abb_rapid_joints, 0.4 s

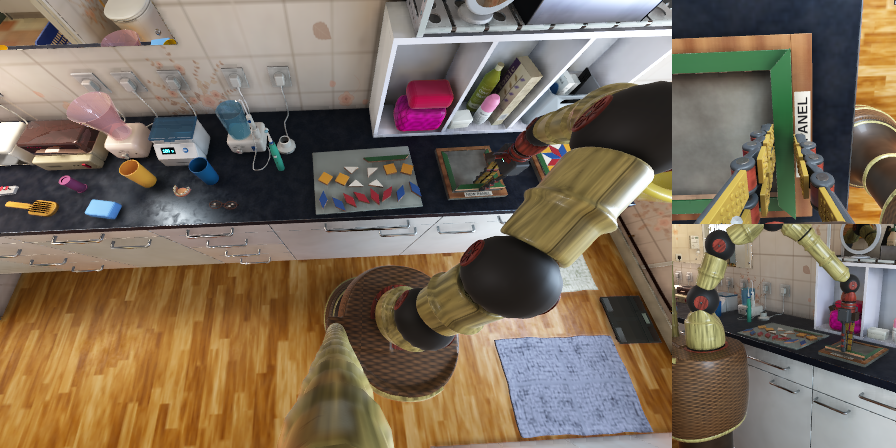R joints 33 20 31 83 0 45 47, 539 -332 57, 0 0 -100, -99 -16 0, 20. Torso joints 247. Camera 34 192 813, 36 3 -93, 9 -100 0
MoveAbsJ [33.3,20.3,30.7,83.2,0.5,45.5,47.1], vmax, fine, tool0;
g_MoveTo 20.5;
Set_torso [246.9];

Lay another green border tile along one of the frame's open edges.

MoveAbsJ [33.3,20.3,30.9,83.3,0.5,45.2,47.2], vmax, fine, tool0;
g_MoveTo 16.6;
